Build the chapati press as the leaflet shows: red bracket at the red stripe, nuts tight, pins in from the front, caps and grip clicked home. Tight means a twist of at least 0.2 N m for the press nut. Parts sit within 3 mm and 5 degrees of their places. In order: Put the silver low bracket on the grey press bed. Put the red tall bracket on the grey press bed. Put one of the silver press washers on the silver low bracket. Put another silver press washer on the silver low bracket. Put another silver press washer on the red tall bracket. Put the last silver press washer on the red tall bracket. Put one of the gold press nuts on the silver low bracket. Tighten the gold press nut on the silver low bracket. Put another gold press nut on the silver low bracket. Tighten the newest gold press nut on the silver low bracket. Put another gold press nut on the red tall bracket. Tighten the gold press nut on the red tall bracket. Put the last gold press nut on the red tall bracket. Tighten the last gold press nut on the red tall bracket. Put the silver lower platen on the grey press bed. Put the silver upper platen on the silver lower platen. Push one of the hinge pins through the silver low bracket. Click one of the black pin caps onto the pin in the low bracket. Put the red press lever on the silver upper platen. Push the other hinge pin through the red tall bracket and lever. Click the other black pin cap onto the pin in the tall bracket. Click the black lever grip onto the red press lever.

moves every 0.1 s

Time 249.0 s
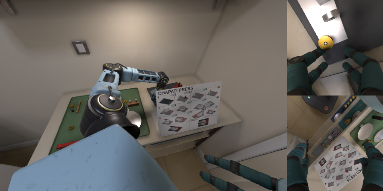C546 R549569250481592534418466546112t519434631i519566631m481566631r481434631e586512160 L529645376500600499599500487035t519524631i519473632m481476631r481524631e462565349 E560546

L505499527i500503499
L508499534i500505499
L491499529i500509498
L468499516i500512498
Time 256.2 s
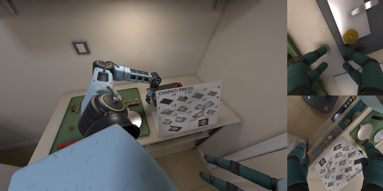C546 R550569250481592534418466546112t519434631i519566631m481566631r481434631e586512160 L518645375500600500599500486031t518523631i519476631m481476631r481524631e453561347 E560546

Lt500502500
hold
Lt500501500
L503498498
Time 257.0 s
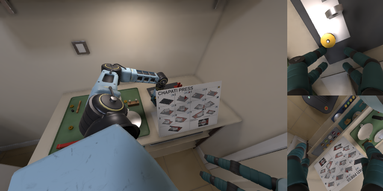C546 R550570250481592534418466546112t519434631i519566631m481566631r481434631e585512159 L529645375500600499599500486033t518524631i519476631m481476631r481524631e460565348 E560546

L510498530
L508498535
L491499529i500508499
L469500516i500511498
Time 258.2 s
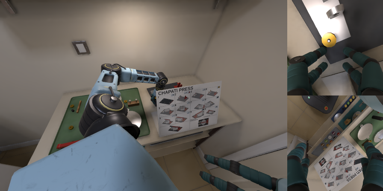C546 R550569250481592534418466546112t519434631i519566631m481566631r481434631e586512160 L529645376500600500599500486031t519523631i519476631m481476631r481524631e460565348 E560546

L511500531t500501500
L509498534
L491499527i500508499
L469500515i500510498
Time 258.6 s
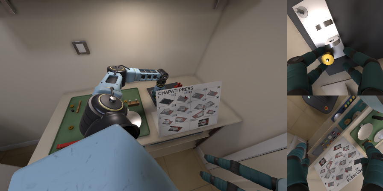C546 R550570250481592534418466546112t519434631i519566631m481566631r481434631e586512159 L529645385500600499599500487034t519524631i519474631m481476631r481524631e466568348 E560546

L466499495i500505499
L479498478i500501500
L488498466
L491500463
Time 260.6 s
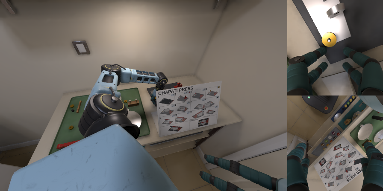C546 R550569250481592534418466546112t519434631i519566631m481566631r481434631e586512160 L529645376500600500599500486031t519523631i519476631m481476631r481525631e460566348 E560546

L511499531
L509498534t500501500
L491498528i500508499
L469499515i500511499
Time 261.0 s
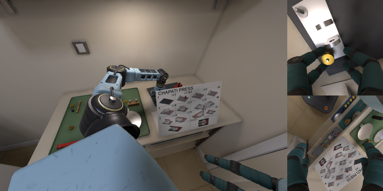C546 R550569250481592534418466546112t519434631i519566631m481566631r481434631e585512159 L529645385500600499599500487034t519524631i519474631m481476631r481525631e466568349 E560546

L467499496i500505499
L480498477i500501500
L488499466
L490500462t499498500
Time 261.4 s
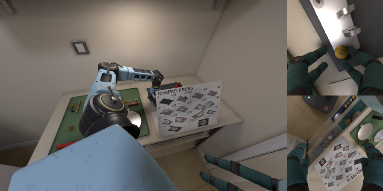C546 R549569250481592534418466546112t519434631i519566631m481566631r481434631e585512159 L522645379501600501599499487039t519531632i519476631m481476631r481525631e457564347 E560546

L508500469t499493499
L529498482t499491499
L532499503t500497500
L519500520t500499500
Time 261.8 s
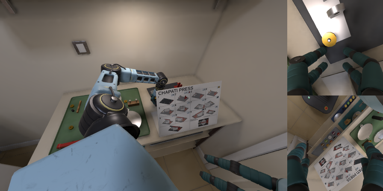C546 R550569250481592534418466546112t519434631i519566631m481566631r481434631e586512160 L529645376500600500599500486031t518523631i519476631m481476631r481525631e460565348 E560546

L511500531t500501500
L509499535
L491500532t500501500i500507499
L470501518i500511498
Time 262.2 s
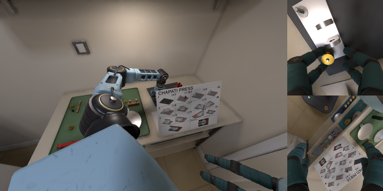C546 R550569250481592534418466546112t519434631i519566631m481566631r481434631e586512159 L529645385500600499599500487034t518524631i519474631m481476631r481525631e466568348 E560546

L467499496i500505499
L480497477i500501500
L488497465
L490499463
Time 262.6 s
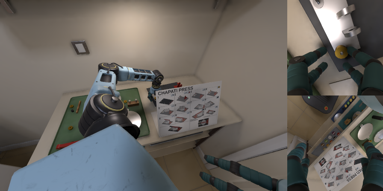C546 R549569250481592534418466546112t519434631i519566631m481566631r481434631e585512159 L522645379501600501599499487039t519531632i519476631m481476631r481525631e457564347 E560546

L508500469t499493499
L529499482t499492499
L532500503
L519500520t500499500
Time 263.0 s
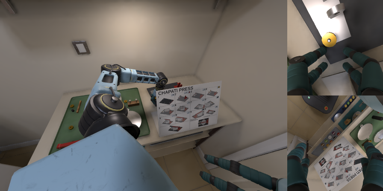C546 R550569250481592534418466546112t519434631i519566631m481566631r481434631e586512160 L529645376500600500599500486031t518523631i519476631m481476631r481525631e460566348 E560546

L511499531t500501500
L510498531501499499500
L501499514501493499500i500508499
L488500494501485500500i500511498
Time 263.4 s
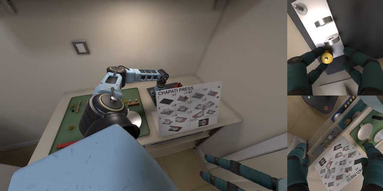C546 R550569250481592534418466546112t519434631i519566631m481566631r481434631e586512159 L530645383500600500600500491036t518524631i519472632m481476631r481525631e466569348 E560546

L484499485501479500500i500509498
L490498487500477500500i500508498
L498498494500476500500
L502499498500477500500i500499500
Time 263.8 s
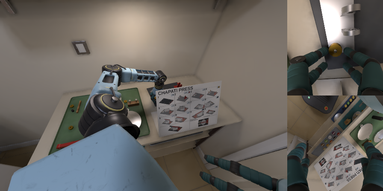C546 R549569250481592534418466546112t519434631i519566631m481566631r481434631e586512160 L527645380500600500598500518029t518524631i519480630m481476631r481525631e461567348 E560546

L503500500500484500500i500497501
hold
Li500498501
hold
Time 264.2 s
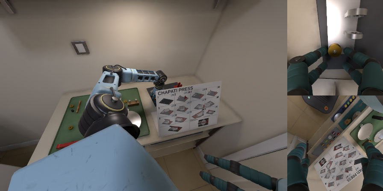C546 R549569250481592534418466546112t519434631i519566631m481566631r481434631e586512159 L527645380500600500596500528031t518524631i519477631m481476631r481525631e461567348 E560546

Li500499500
hold
Lt500495500i500505500m500505500r500495500
Li500505500
Lt500495500i500505500m500505500r500495500
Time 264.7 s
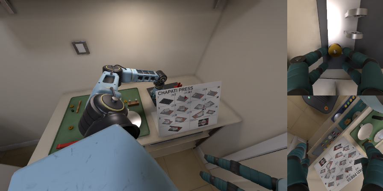C546 R549569250481592534418466546112t519434631i519566631m481566631r481434631e586512159 L527645380500600500596500528026t518521631i519479631m481479631r481522631e461567348 E560546

Lt500495500i500502500m500505500r500495500
Lt501500500i500500499m500505500r500495500
Lm500505500r500495500
Lm500505500r500495500
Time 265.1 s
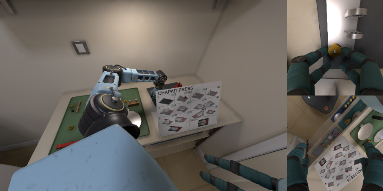C546 R549569250481592534418466546112t519434631i519566631m481566631r481434631e585512159 L527645380500600500596500528025t519520631i519479631m481484631r481516631e461567348 E560546

Lm500505500r500495500
Li500499501m500505500r500495500
Lt499500500m500505500r500495500
Lm500505500r500495500
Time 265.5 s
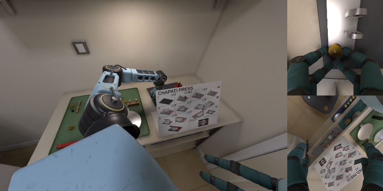C546 R549569250481592534418466546112t519434631i519566631m481566631r481434631e586512160 L527645380500600500596500528027t519521631i519478631m481490631r481511631e461567348 E560546

Lm500505500r500495500
Lm500505500r500495500
Lt500493498i500510497m500508496r500492496
Lt500481492i500528488m500524485r500476485
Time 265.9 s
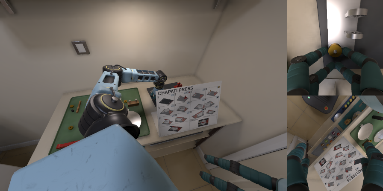C546 R549569250481592534418466546112t519434631i519566631m481566631r481434631e586512159 L527645380500600500596500528025t518520631i519479631m481494631r481507631e461567348 E560546

Lt500471485i500541475m500536470r500464471
Lt500470484i500543472m500538467r500462468
Li500542472
Lt501472485
Lm500537468
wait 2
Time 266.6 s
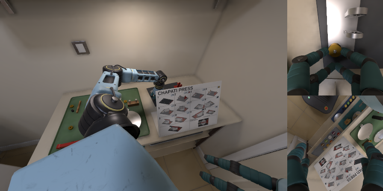C546 R549569250481592534418466546112t519434631i519566631m481566631r481434631e585512159 L527645380500600500596500527019t518517630i519482630m481496630r481505630e461567348 E560546

L498498499500505500500
L497498499500511500500
L496498499500516500500
L496498498501517500500
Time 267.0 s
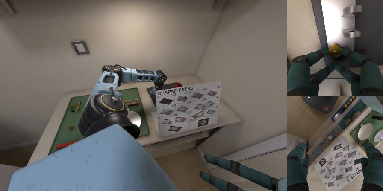C546 R549569250481592534418466546112t519434631i519566631m481566631r481434631e585512159 L527645380500600500599500515019t519517630i519482630m481496630r481505630e461567348 E560546

L496498498501518500500
L496498498501518500500
L496498498500518500500
L496498498500518500500
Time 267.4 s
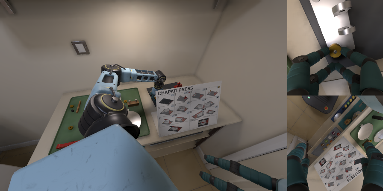C546 R549569250481592534418466546112t519434631i519566631m481566631r481434631e585512159 L526645380500600500600500495018t520517630i519483630m481496630r481505630e460566348 E560546

L496498498500518500500
L496498499500518500500
L496498499500518500500
L496499499500519500500
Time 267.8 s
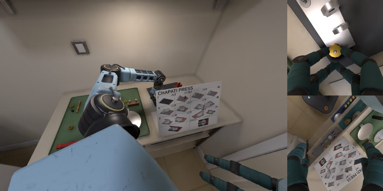C546 R549569250481592534418466546112t519434631i519566631m481566631r481434631e585512159 L525645380500600500597500475018t520517630i519483630m481496630r481505630e459566348 E560546

L496499499500519500500
L496499499500519499500
L496498500500518499500
L497498500500518500500
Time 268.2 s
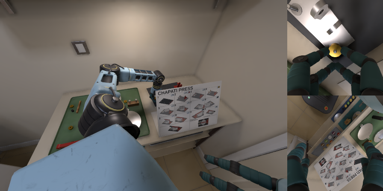C546 R549569250481592534418466546112t519434631i519566631m481566631r481434631e585512159 L524645380500600500589499455018t520517630i519483630m481496630r481505630e458565348 E560546

L497499500501515500500
L498499500501511500500t498472485i501540472
L498499499500508500500i501540472
L498498499500507500500i502540472
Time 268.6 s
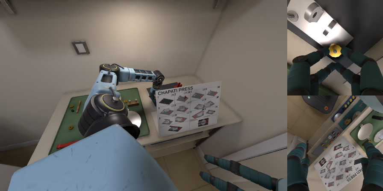C546 R549569250481592534418466546112t519434631i519566631m481566631r481434631e585512159 L523645381500600500583500445018t520517630i519483630m481496630r481505630e458565348 E560546

L498498499500507500500i502540472
L498499499500507500500i502540472
L498499499500507500500i502540472
L498499499500507500500i502540472
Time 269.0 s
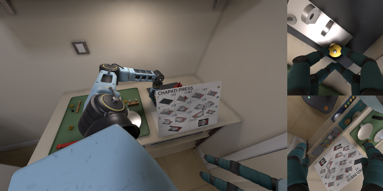C546 R549569250481592534418466546112t519434631i519566631m481566631r481434631e585512159 L523645381500600500579500439018t520517630i519483630m481496630r481505630e458565348 E560546

L498499499500507500500i502541472
L499499499500507500500i502541472e502497501
L499499500501507500500i502541472
L500499499500499500500i502541472
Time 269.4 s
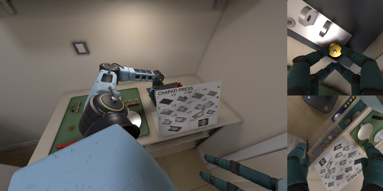C546 R549570250481592534418466546112t519434631i519566631m481566631r481434631e585512159 L523645381500600500575500434018t520517630i519483630m481496630r481505630e458565348 E560546

Li503541472
Li503541472
Li503541472
Li503541472
Lt499482492i502527486m500525483r500475483
Lt500497499i500505498m500505498r500495498
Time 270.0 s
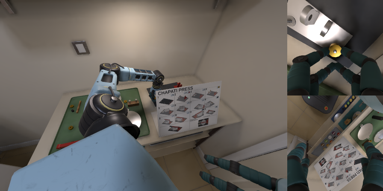C546 R549570250481592534418466546112t519434631i519566631m481566631r481434631e586512160 L523645381500600500578500437019t519517630i519483630m481496630r481505630e459565348 E560546

Lt500502500i500498500m500498500r500502500
Lt500504500i500496500m500496500r500504500
Lt500508500i500493500m500489500r500511500
Lt499509500i500491500m500484500r500515500
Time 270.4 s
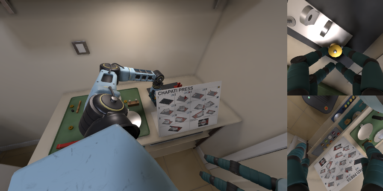C546 R549570250481592534418466546112t519434631i519566631m481566631r481434631e586512160 L523645381500600500577500436028t519522630i519478631m481491630r481510630e459565348 E560546

Lt499506501i500496501r500514501
Lt499499501i500500501m500490501
Li500502500
hold
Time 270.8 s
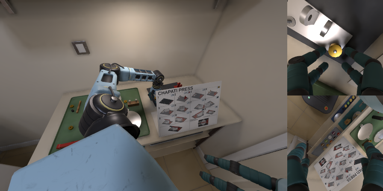C546 R549570250481592534418466546112t519434631i519566631m481566631r481434631e586512159 L523645381500600499577500436035t518525631i519475631m481477631r481523631e459565348 E560546

Lr500502500
Lm500499500r500501500
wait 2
L499481498
L499462498500499500500
L497445499500496500500
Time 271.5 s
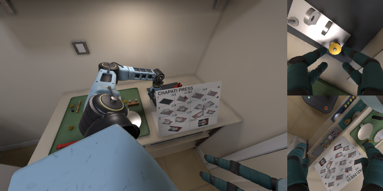C546 R549570250481592534418466546112t519434631i519566631m481566631r481434631e586512159 L523641381500600500577500437033t518524631i519476631m481476631r481524631e457563348 E560546

L494441498500492500500
L486447499500482500500
L479455499500472500500
L473465499499463501500
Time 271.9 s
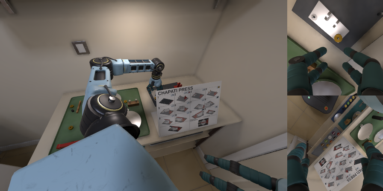C546 R549570250481592534418466546112t519434631i519566631m481566631r481434631e586512160 L519623381501600500587500450033t518524631i519476631m481476631r481524631e451557347 E560546

L471470499499458500500
L470476499499456501500
L469479499500456500500
L469483499500456501500
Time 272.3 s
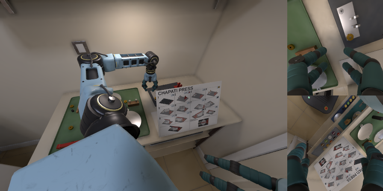C546 R550570250481592534418466546112t519434631i519566631m481566631r481434631e586512160 L510614381501600500600499497033t518524631i519476631m481476631r481524631e443551343 E560546

L469486499500456500500
L469490499499456501500
L468493499499456500500
L468497499500456500500
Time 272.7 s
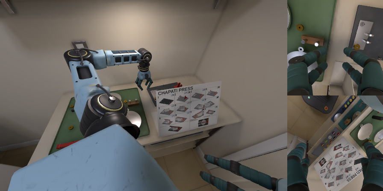C546 R550570250481592534418466546112t519434631i519566631m481566631r481434631e586512160 L500611381500600500588500547033t518524631i519476631m481476631r481524631e436545339 E560546

L468500499500456500500
L469503499500456501500
L469506499499456501500
L469510499500456501500
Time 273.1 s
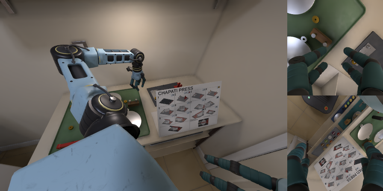C546 R550570250481592534418466546112t519434631i519566631m481566631r481434631e586512160 L489612381500600500554500584033t518524631i519476631m481476631r481524631e431540334 E560546

L469514499500456500500
L469517499500456500500
L468520499500456500500e492496491
L468523499500457501500e493497492
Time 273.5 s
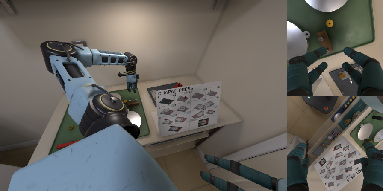C546 R550570250481592534418466546112t519434631i519566631m481566631r481434631e586512160 L479617381500600500506500600033t518524631i519476631m481476631r481524631e428537330 E560546

L468526499500457500500
L469530499500456500500
L470530499500458500500
L479521499500470501500
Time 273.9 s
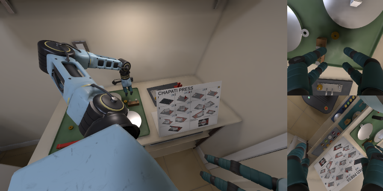C546 R550569250481592534418466546112t519434631i519566631m481566631r481434631e586512160 L469627382500600500457500590033t518524631i519476631m481476631r481524631e427536328 E560546

L488511498
hold
hold
hold
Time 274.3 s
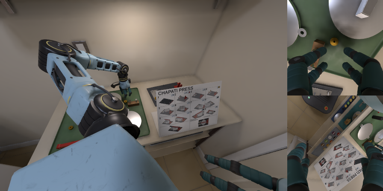C546 R550569250481592534418466546112t519434631i519566631m481566631r481434631e586512160 L466630381499600499445500583033t518524631i519476631m481476631r481524631e427536328 E560546

L499498500501487500500t500495500i500505500m500505500r500496500
L498497501501474499500
L497496502501464499500t500499500i500501500m500502500r500498500
L496495502500461500500t500492498i500511497m500513496r500487496
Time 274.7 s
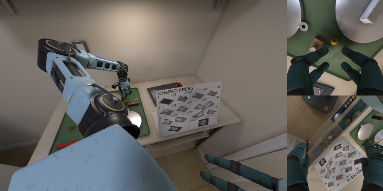C546 R550569250481592534418466546112t519434631i519566631m481566631r481434631e586512160 L465629382500600500428500569025t518520631i519479631m481479631r481521631e427535328 E560546

L496495502500461500500t500499500i500501500m500501500r500499500e499500499
L496495502500463500500
L497497500501473500500
hold
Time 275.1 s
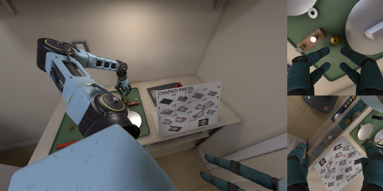C546 R550569250481592534418466546112t519434631i519566631m481566631r481434631e586512160 L464628383500600500406500533022t518519631i519481631m481482631r481519631e427535328 E560546

L500499499
hold
L500499499
hold
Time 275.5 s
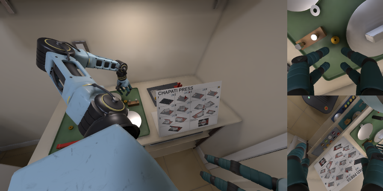C546 R550570250481592534418466546112t519434631i519566631m481566631r481434631e586512160 L464628383500600501404500529022t518519631i519481631m481481631r481520631e427534328 E560546

L499507499t500495500i500504500m500505500r500495500
L499521499499500500500
L499531499t500495500i500504500m500505500r500495500
L500533499t500495500i500504500m500506500r500495500
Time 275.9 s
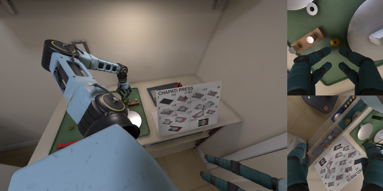C546 R550569250481592534418466546112t519434631i519566631m481566631r481434631e586512160 L464635383500600499404500529014t518514631i519484631m481485631r481515631e428536330 E560546

L500529498t500495500i500504500m500505500r500495500
L499525498i500504500
L500518498i500504500r500497500
Lt500495498i500506498m500508497r500493497
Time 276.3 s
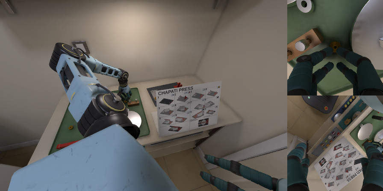C546 R550569250481592534418466546112t519434631i519566631m481566631r481434631e586512159 L464643383500600499404500529005t518510631i519489631m481490631r481510631e431540333 E560546

Lt501500500i500502500m500501500r500499500
L500500499t500501500
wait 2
L499500498m500499500
L499502498
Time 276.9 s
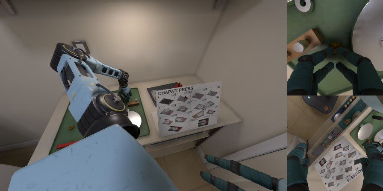C546 R550569250481592534418466546112t519434631i519566631m481566631r481434631e586512160 L464644383500600500404500529004t518510631i519490631m481491631r481509631e431540334 E560546

L500504498500500499500
L500505498
L500505498
L500505498
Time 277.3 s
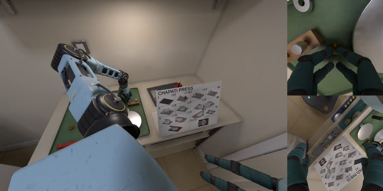C546 R550570250481592534418466546112t519434631i519566631m481566631r481434631e586512160 L464645383500600500404501529004t518510631i519490631m481490631r481509631e431541334 E560546

L500499499
Li500500501
Lt501500501
hold
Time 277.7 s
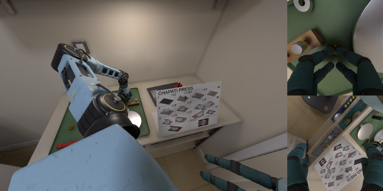C546 R550570250481592534418466546112t519434631i519566631m481566631r481434631e586512160 L464645383500600499404501529003t519510631i519491631m481490631r481509631e432541334 E560546

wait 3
L499501500501500500500
L499501501t500501500
L500501503i500499500
L500501505
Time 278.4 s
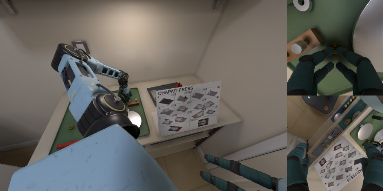C546 R550570250481592534418466546112t519434631i519566631m481566631r481434631e586512160 L464645384500600500404500529003t519509631i519491631m481490631r481509631e432541335 E560546

L500501508t499501501
L500501508
L500501508
L500501508
